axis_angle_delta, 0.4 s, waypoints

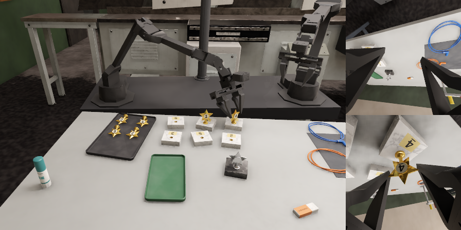R 368 61 63, 47 32 -82, -56 83 0, 48. L 303 286 162, 29 -22 -93, 58 81 -1, 66. Camera 1206 -180 526, -87 0 -49, 1 100 0

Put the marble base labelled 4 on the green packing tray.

right position: 0.1 -0.2 3.4; rotation: -0.57 -0.18 0.80 1.3; gripper: 3.8
